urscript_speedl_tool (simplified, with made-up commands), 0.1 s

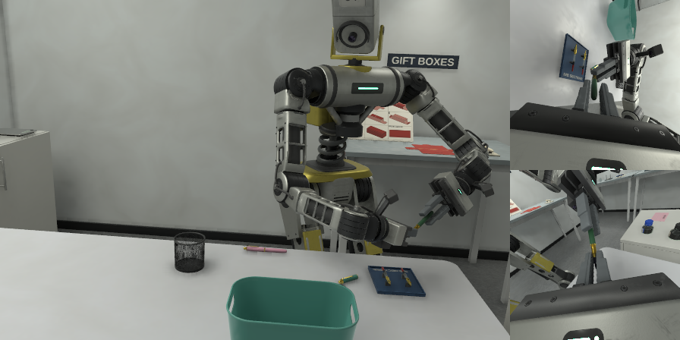R 401 412 1050, 82 26 52, 54 0 -84, 7. L 455 383 1082, -73 50 -46, -60 -79 10, 18. Base. Camera 528, 1 25 97, 100 -3 0

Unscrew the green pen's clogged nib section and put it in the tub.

right: speedl(in_tool([0.000, 0.000, 0.000, 0.00, 0.00, 0.00]), a=5)
right: rq_move(255)
left: speedl(in_tool([0.000, 0.000, 0.000, 0.00, 0.00, 0.00]), a=5)
left: rq_move(255)
set_base([0.000, 0.000, 0.00])
